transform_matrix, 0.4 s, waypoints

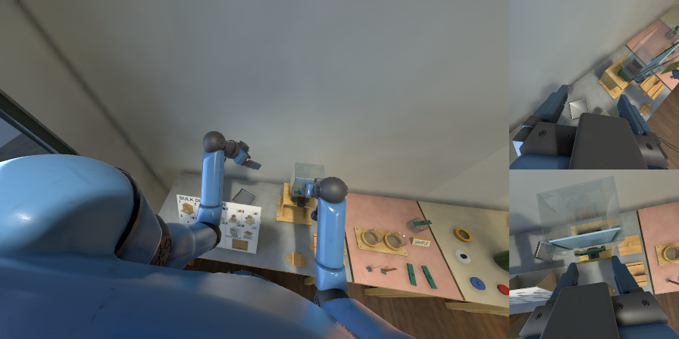R 518 -55 384, 46 11 -88, 25 -97 1, 63. L 551 234 434, 53 -37 -77, -58 -82 0, 94. Base. Camera 99 29 1003, 56 23 -79, 39 -92 0
right matrix: 0.854 0.247 0.459 0.518 0.221 -0.969 0.111 -0.055 0.472 0.006 -0.882 0.384; gripper: 0.063
left matrix: 0.626 -0.575 0.527 0.551 -0.443 -0.818 -0.367 0.234 0.642 -0.004 -0.767 0.434; gripper: 0.094
base: 0.000 0.000 0.000

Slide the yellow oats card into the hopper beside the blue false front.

right matrix: 0.853 0.249 0.458 0.530 0.222 -0.969 0.113 -0.042 0.472 0.005 -0.882 0.393; gripper: 0.060
left matrix: 0.625 -0.576 0.527 0.550 -0.443 -0.818 -0.367 0.234 0.642 -0.004 -0.766 0.435
